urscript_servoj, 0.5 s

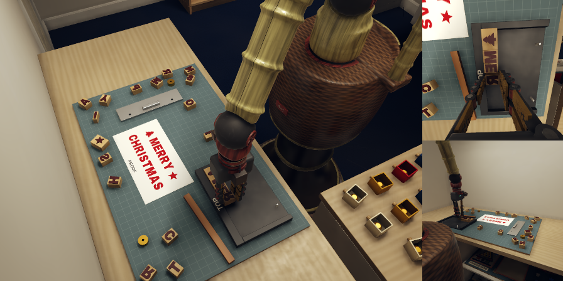R joints -22 26 30 92 0 32 -63, 554 212 61, 0 0 -100, -100 8 0, 33. Torso joints 245. Base. Camera 821 562 887, -31 -51 -80, -86 52 0
servoj([-0.3846, 0.4499, 0.5192, 1.6135, -0.0066, 0.5539, -1.1032])
rq_move(191)
set_torso([0.245])
set_base([0.000, 0.000, 0.0000])

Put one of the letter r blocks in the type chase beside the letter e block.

servoj([-0.3777, 0.4640, 0.5246, 1.6060, -0.0072, 0.5418, -1.1096])
rq_move(171)
